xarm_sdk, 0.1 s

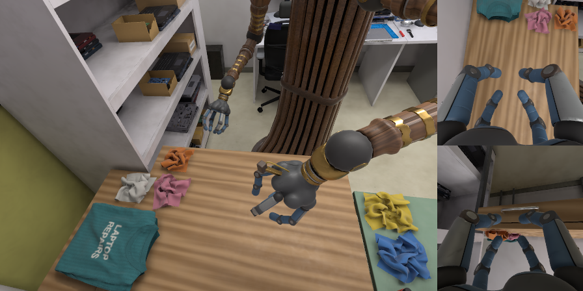R 489 -242 802, 72 22 -66, 19 85 50, 60, tips 0 -40 179, 39 0 179, 0 40 179, -40 0 179. L 759 365 1099, 35 -40 -85, -13 -92 38, 59, tips 0 39 179, 40 0 179, 0 -39 179, -40 0 179. Base. Camera 1010 542 1699, -38 -55 -74, -74 66 -11
right.set_servo_cartesian([488.9, -241.5, 802.0, 142.9, 34.7, 144.0])
right.set_gripper_position(259)
right.move_thumb(0.0, -39.6, 178.8)
right.move_index(39.4, 0.1, 178.9)
right.move_middle(-0.1, 39.5, 178.8)
right.move_ring(-39.9, 0.0, 178.6)
left.set_servo_cartesian([758.9, 365.1, 1099.4, 156.1, -22.0, 1.7])
left.set_gripper_position(258)
left.move_thumb(0.0, 39.5, 178.8)
left.move_index(39.7, 0.1, 179.2)
left.move_middle(-0.2, -39.5, 178.8)
left.move_ring(-39.6, -0.3, 179.2)
base.move(0.0, 0.0, 0.0)

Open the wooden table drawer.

right.set_servo_cartesian([484.6, -256.4, 779.7, 140.7, 33.6, 141.7])
right.set_gripper_position(258)
right.move_thumb(0.0, -39.7, 178.8)
right.move_index(39.3, 0.1, 178.9)
right.move_middle(-0.1, 39.3, 178.7)
right.move_ring(-40.0, 0.0, 178.6)
left.set_servo_cartesian([759.0, 365.3, 1099.5, 156.1, -22.0, 1.7])
left.set_gripper_position(259)
left.move_index(39.8, 0.1, 179.1)
left.move_middle(-0.2, -39.6, 178.7)
left.move_ring(-39.7, -0.3, 179.1)
base.move(-0.2, 0.0, 0.0)
